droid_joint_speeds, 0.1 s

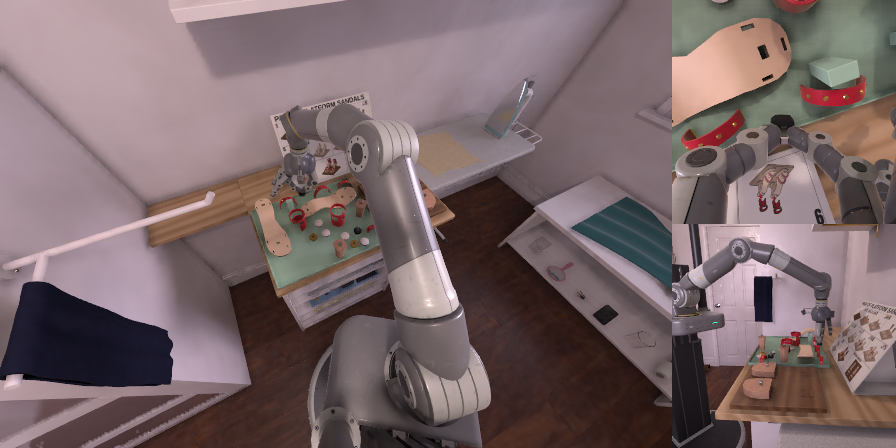R joints -23 53 19 66 -33 72 -81, 637 402 66, -1 7 -100, -20 98 8, 3, tips 0 -15 175, 30 106 171, 0 12 178, -30 108 170. Torso joints 814. Camera 11 168 757, 56 9 -82, 15 -99 0

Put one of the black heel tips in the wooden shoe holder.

[0.00, -0.01, 0.00, 0.01, 0.00, 0.00, 0.00, 1.00, 0.000, 0.000, 0.000, 0.000, -0.014, 0.008, 0.000, 0.000, 0.000, 0.000, -0.028, 0.017, 0.000]
